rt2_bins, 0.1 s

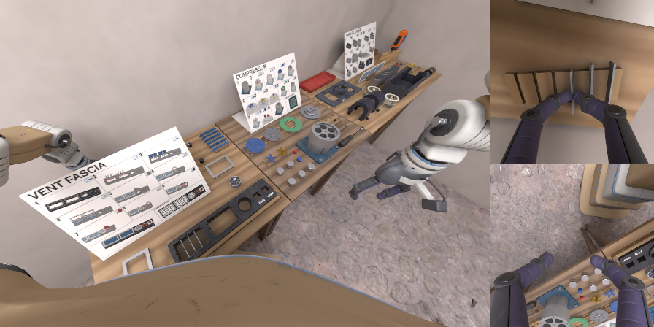R 293 -301 252, 0 0 -100, -9 100 0, 50, tips 0 -34 146, 0 33 147. L 381 619 28, 5 7 -100, -80 60 0, 0, tips 0 8 147, 0 -8 147. Base. Camera 88 6 647, 58 4 -81, 8 -100 0

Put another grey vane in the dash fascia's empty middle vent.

0 128 128 128 128 128 128 154 128 128 128 128 128 128 128 128 128 128 128 128 255 128 124 126 128 134 124 128 128 128
